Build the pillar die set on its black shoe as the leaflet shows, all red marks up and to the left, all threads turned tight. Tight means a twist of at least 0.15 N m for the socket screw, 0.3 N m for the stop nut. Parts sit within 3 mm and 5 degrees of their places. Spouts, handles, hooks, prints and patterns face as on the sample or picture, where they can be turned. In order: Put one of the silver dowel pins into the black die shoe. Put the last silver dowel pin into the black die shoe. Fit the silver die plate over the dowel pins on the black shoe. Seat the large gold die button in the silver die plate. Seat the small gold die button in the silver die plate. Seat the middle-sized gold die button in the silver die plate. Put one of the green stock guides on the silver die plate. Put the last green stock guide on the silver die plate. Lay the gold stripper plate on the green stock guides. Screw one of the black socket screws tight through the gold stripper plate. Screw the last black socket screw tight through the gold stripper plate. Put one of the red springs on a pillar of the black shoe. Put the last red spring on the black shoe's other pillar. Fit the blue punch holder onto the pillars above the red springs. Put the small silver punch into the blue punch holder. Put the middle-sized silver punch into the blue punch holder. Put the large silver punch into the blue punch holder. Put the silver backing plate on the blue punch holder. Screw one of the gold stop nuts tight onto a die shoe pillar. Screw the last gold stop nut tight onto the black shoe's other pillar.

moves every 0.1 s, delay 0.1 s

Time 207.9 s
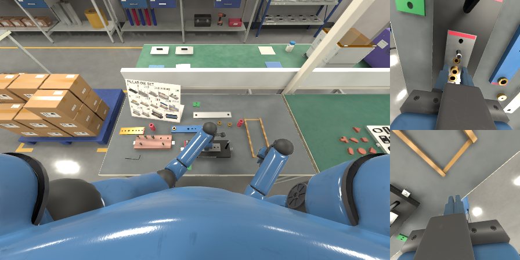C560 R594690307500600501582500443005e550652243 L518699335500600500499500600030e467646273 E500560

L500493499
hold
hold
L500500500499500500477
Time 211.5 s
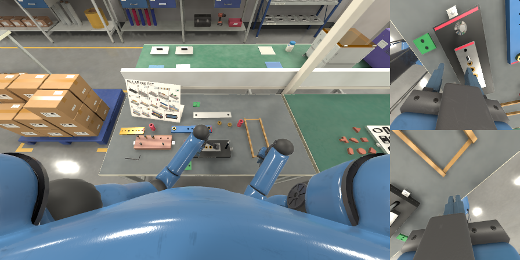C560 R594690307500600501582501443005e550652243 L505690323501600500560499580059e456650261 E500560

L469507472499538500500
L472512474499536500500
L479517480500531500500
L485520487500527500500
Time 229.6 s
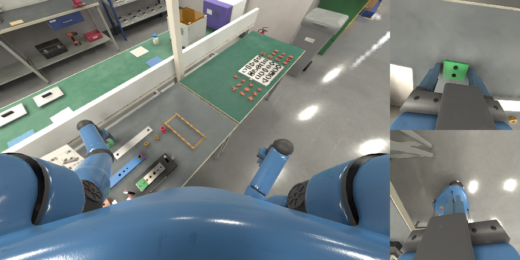C560 R594690307500600501582500443005e550652243 L348711344500600500574500568070e403629290 E500560

L500499500500500500460
L500500500500500500460
L500500500500500500460
hold
L500499500500500500460
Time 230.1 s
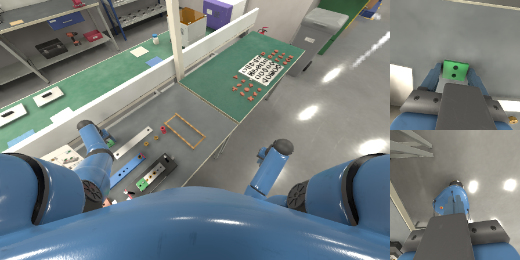C560 R594690307500600501582500443005e550652243 L348711344500600500574500568058e403629290 E500560

L500499500500500500490
L500499500500500500490
L500500500500500500490
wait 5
L500492500
L501484500
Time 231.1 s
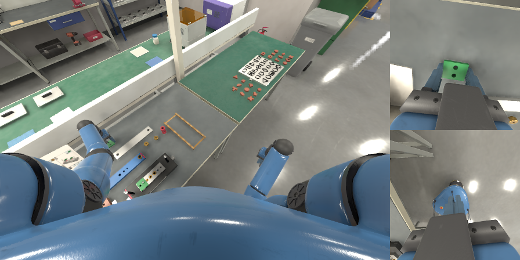C560 R594690307500600501582500443005e550652243 L348711344500600500574500568055e402629290 E500560

L507478499500504500500
L515474498500510500500
L528474496500514500500
L540477494500516500500
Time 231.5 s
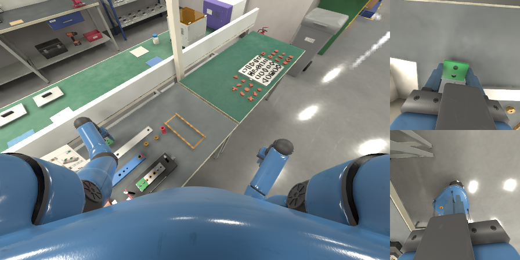C560 R594690307500600501582500443005e550652243 L353700343500600500580500560055e410636284 E500560

L550480493500518499500
L555482493500520499500
L558485493499521500500
L559488493499521500500
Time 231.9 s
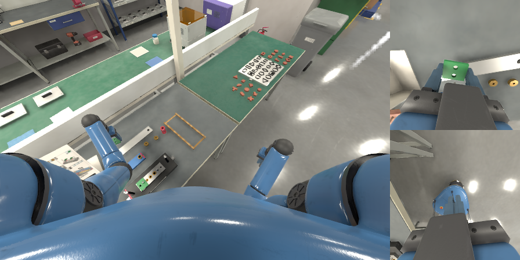C560 R594690307500600501582500443005e550652243 L375692341499600501594500535055e425645276 E500560

L559490493500520499500
L558492492500520499500
L554495493499519499500
L547499494499516499500
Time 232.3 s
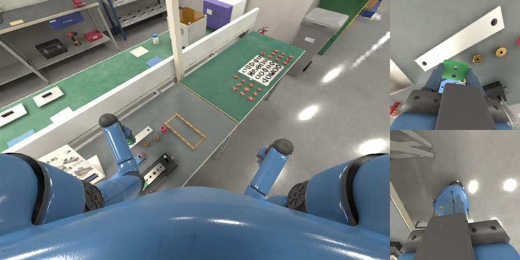C560 R594690307500600501582500443005e550652243 L400688337499600500600501505055e436649267 E500560

L531504496500511499500
L516508498500507499500
L506506500
L502502500500501500500
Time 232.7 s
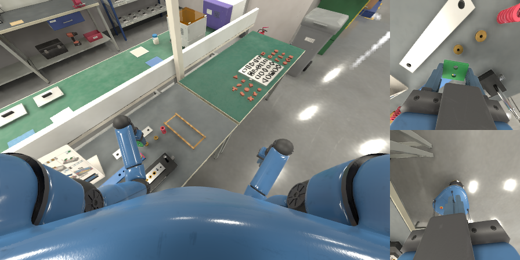C560 R594690307500600501582500443005e550652243 L412689336500600500600500490055e439650263 E500560

hold
hold
hold
B500500505
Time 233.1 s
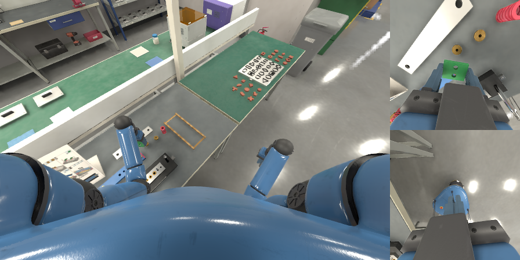C560 R594690307500600501582500443005e550652243 L413690336500600500599500490055e439650263 E500560

B500499515
B499497527
B499496536
B499496545
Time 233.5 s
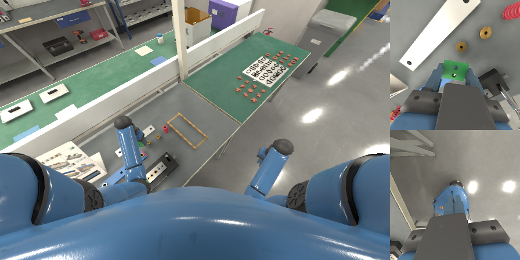C560 R594690307500600501582500443005e550652243 L413690336500600500600500490055e439650263 E500560

B500495554
B500494561
B500493567
B499493571
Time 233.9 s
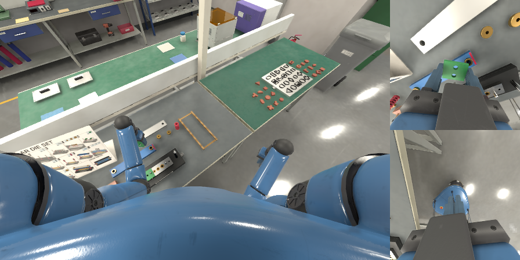C560 R594690307500600501582501443005e550652243 L412690336500600500600500490055e439650263 E500560

B499493575
B499493577
B500492577
B500492576
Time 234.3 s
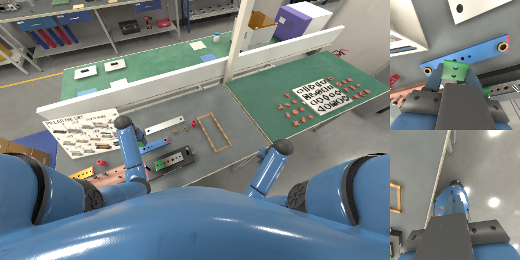C560 R594690307500600501582500443005e550652243 L412690336500600500600500490055e439650263 E500560

B500493574
B499494569
B499494563
B499494557
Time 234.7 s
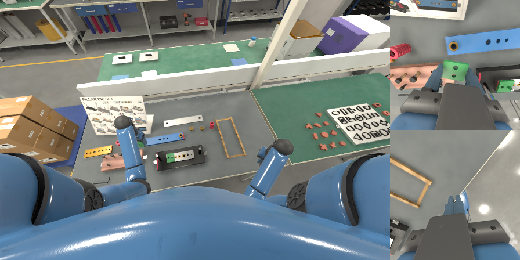C560 R594690306500600501582500443005e550652244 L412690336500600500600500490055e439650261 E500560

B500495549
B500496540
B500497531
B500498520
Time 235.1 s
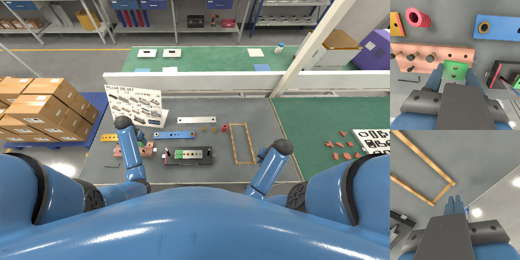C560 R594690307500600501582500443005e550652243 L413690336500600500600500490055e439650263 E500560

B500499509
hold
hold
hold
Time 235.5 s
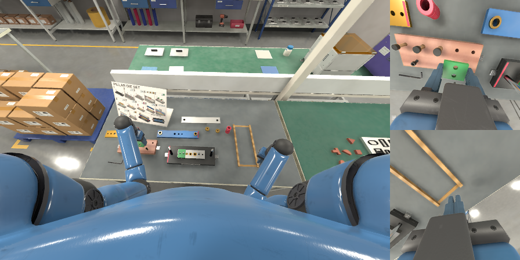C560 R594690307500600501582500443005e550652243 L413690336500600500600500490055e439650263 E500560

hold
L503493501501503500500
L507486501502507501500
L518484502504511502500
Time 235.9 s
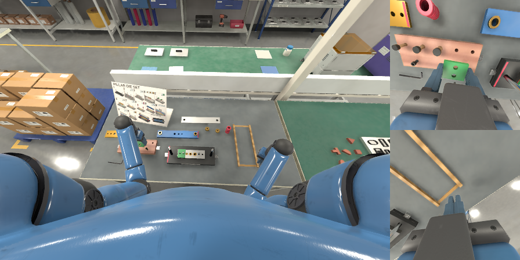C560 R594690307500600501582500443005e550652243 L413688336500600501599500488055e439650263 E500560

L531485504506514502500
L545489506506518501500
L554494507506522501500
L559498507505524501500
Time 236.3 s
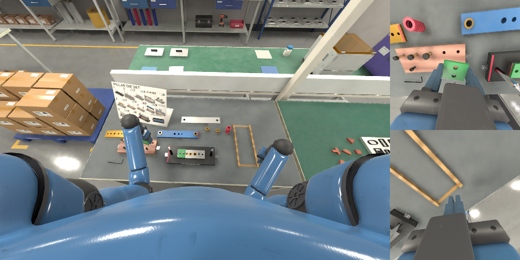C560 R594690307500600501582500443005e550652243 L426682338498600508594505467055e443651260 E500560

L561501504503524500500
L561502501501524500500
L560503497500524500500
L561503493500525500500
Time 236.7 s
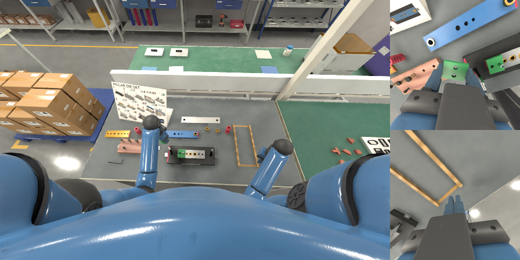C560 R594690307500600501582500443005e550652243 L453682340500599514576509436055e446651257 E500560

L561503490500525500500
L559503486500524500500
L558502482499524500500
L557503478497525501500
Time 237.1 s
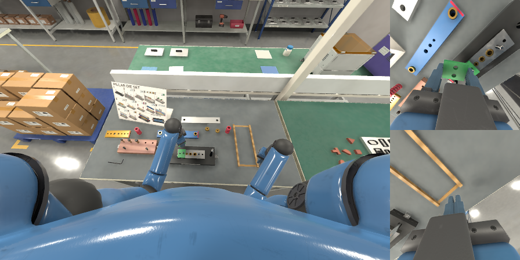C560 R594690307500600501582500443005e550652243 L479684336504599513547509412055e449651257 E500560

L556505476495524503500
L551508478494523504500
L544510480494520504500
L530512487495515503500
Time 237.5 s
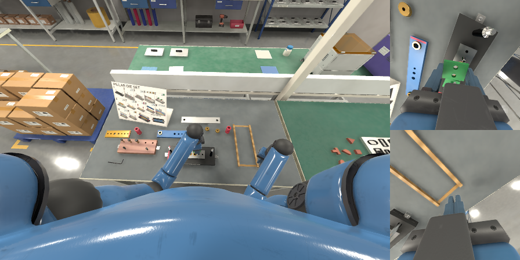C560 R594690307500600501582500443005e550652243 L503686326503600505512505401055e456650261 E500560

L516511493497509501500
L506506497499504500500
hold
L499500500
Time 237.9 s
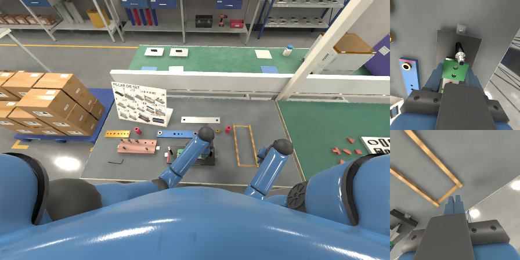C560 R594690307500600501582500443005e550652243 L512691322500600500497500400055e460649263 E500560

hold
hold
hold
hold
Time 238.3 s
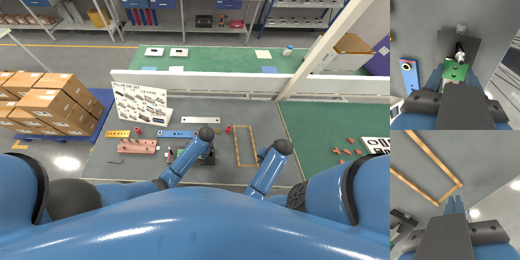C560 R594690307500600501582500443005e550652243 L512691322500600500497500400055e460649263 E500560

hold
L496501500500500501500
L492503500
L491505500500500501500
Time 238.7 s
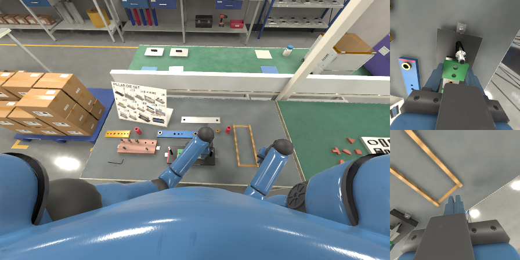C560 R594690307500600501582500443005e550652243 L511691322499600500497500400055e460649263 E500560

L491505500500500501500
L494504500
L498503500
L500504500
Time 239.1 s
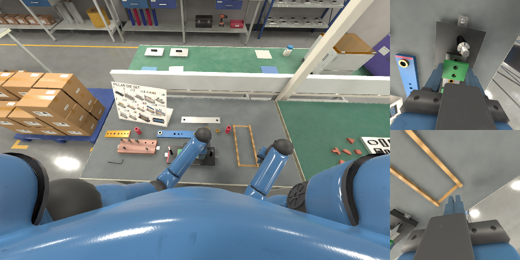C560 R594690307500600501582500443005e550652243 L508693322498600500497500400055e458650262 E500560

L500505500
L500505500
L500504500
hold
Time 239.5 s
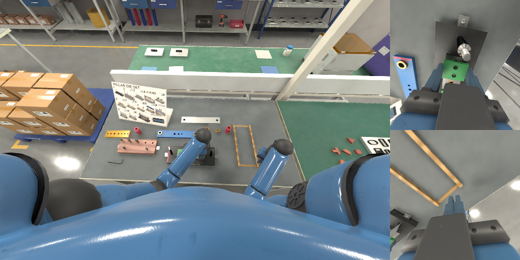C560 R594690307500600501582501443005e550652243 L508696322498600500497500400055e458650262 E500560

L500501500
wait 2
L500504500
L500508500
L500510500
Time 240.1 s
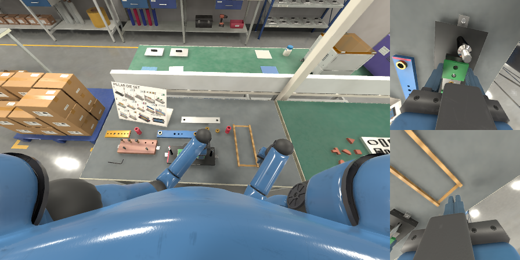C560 R594690307500600501582500443005e550652243 L508697322498600500497500400055e458650262 E500560

L500510500
L500509500
L499508499
hold
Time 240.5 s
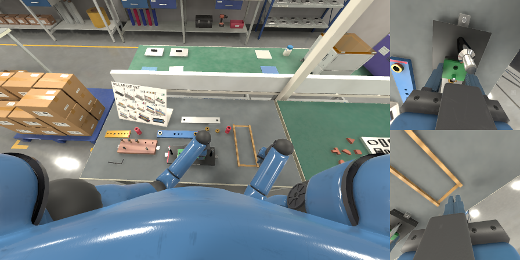C560 R594690307500600501582500443005e550652243 L508700322498600500497500400055e457650261 E500560

hold
hold
L500502500
L500500500500500501514
hold
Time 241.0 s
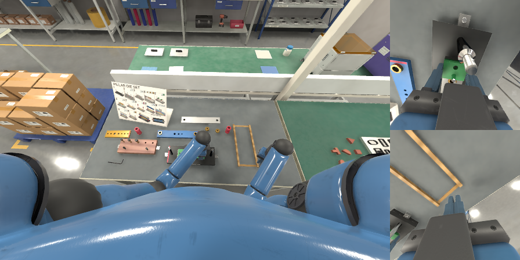C560 R594690307500600501582500443005e550652243 L508701322499600500497500400055e457650261 E500560

hold
hold
hold
hold
hold
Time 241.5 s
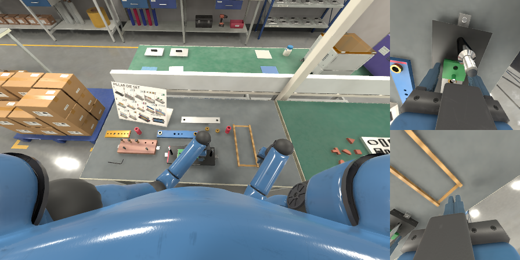C560 R594690307500600501582500443005e550652243 L508701322498600500497500400069e457650261 E500560

hold
L500492500
L500483500
L499477500500498500500
L497475501500496500500
